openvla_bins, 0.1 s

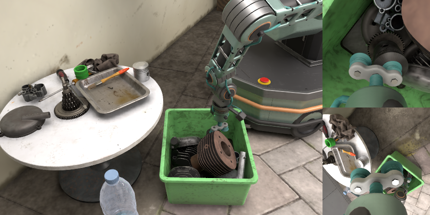R 34 -455 1036, -34 87 35, 69 -2 73, 40. L 221 88 1053, 5 80 60, -91 28 -30, 0. Camera 853, -6 -79 -61

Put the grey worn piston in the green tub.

128 128 128 128 128 128 255 128 130 129 128 128 128 0
